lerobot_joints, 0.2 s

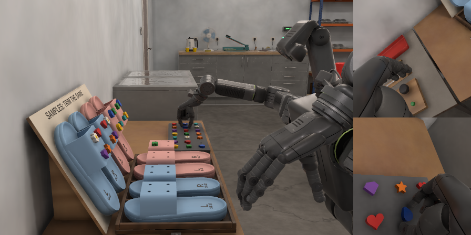R joints 123 98 -96 94 68 -69 36, 458 -643 15, 0 0 -100, 79 -61 0, 15, tips 15 26 125, 15 68 126, 7 44 75, -10 41 66, -22 39 60. L joints 133 97 -64 122 99 -101 27, 358 418 186, 0 0 -100, -100 0 0, 96, tips 15 12 123, 21 -106 124, 4 -106 125, -13 -107 122, -28 -104 102. Torso joints 105. Base. Camera 530 909 432, -2 -97 -24, -100 2 0
{"right_j1.pos": 123.0, "right_j2.pos": 97.9, "right_j3.pos": -95.9, "right_j4.pos": 93.8, "right_j5.pos": 67.6, "right_j6.pos": -69.1, "right_j7.pos": 36.0, "right_grip.pos": 16, "right_thumb_x.pos": 15.4, "right_thumb_y.pos": 25.6, "right_thumb_z.pos": 124.7, "right_index_x.pos": 15.2, "right_index_y.pos": 68.1, "right_index_z.pos": 125.5, "right_middle_x.pos": 6.6, "right_middle_y.pos": 43.9, "right_middle_z.pos": 74.7, "right_ring_x.pos": -9.8, "right_ring_y.pos": 40.7, "right_ring_z.pos": 65.6, "right_little_x.pos": -21.6, "right_little_y.pos": 38.7, "right_little_z.pos": 59.6, "left_j1.pos": 132.6, "left_j2.pos": 96.5, "left_j3.pos": -64.3, "left_j4.pos": 122.4, "left_j5.pos": 98.9, "left_j6.pos": -101.2, "left_j7.pos": 27.1, "left_grip.pos": 100, "left_thumb_x.pos": 15.1, "left_thumb_y.pos": 12.0, "left_thumb_z.pos": 123.1, "left_index_x.pos": 21.1, "left_index_y.pos": -105.7, "left_index_z.pos": 124.2, "left_middle_x.pos": 4.0, "left_middle_y.pos": -106.2, "left_middle_z.pos": 125.3, "left_ring_x.pos": -12.5, "left_ring_y.pos": -106.9, "left_ring_z.pos": 121.5, "left_little_x.pos": -28.1, "left_little_y.pos": -104.4, "left_little_z.pos": 102.2, "t1.pos": 105.2, "forward.pos": 0.0, "left.pos": 0.0, "turn_left.pos": 0.0}

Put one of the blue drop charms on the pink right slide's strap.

{"right_j1.pos": 122.9, "right_j2.pos": 97.9, "right_j3.pos": -96.0, "right_j4.pos": 93.8, "right_j5.pos": 67.8, "right_j6.pos": -69.0, "right_j7.pos": 35.8, "right_grip.pos": 7, "right_thumb_x.pos": 15.4, "right_thumb_y.pos": 31.6, "right_thumb_z.pos": 124.7, "right_index_x.pos": 15.7, "right_index_y.pos": 59.6, "right_index_z.pos": 125.5, "right_middle_x.pos": 6.6, "right_middle_y.pos": 43.9, "right_middle_z.pos": 74.8, "right_ring_x.pos": -9.8, "right_ring_y.pos": 40.7, "right_ring_z.pos": 65.7, "right_little_x.pos": -21.3, "right_little_y.pos": 38.8, "right_little_z.pos": 59.6, "left_j1.pos": 132.7, "left_j2.pos": 96.5, "left_j3.pos": -64.3, "left_j4.pos": 122.4, "left_j5.pos": 98.9, "left_j6.pos": -101.2, "left_j7.pos": 27.2, "left_grip.pos": 100, "left_thumb_x.pos": 15.1, "left_thumb_y.pos": 12.0, "left_thumb_z.pos": 123.1, "left_index_x.pos": 21.1, "left_index_y.pos": -105.7, "left_index_z.pos": 124.2, "left_middle_x.pos": 4.0, "left_middle_y.pos": -106.2, "left_middle_z.pos": 125.3, "left_ring_x.pos": -12.5, "left_ring_y.pos": -106.9, "left_ring_z.pos": 121.5, "left_little_x.pos": -28.1, "left_little_y.pos": -104.4, "left_little_z.pos": 102.2, "t1.pos": 105.0, "forward.pos": 0.2, "left.pos": -0.1, "turn_left.pos": 0.0}
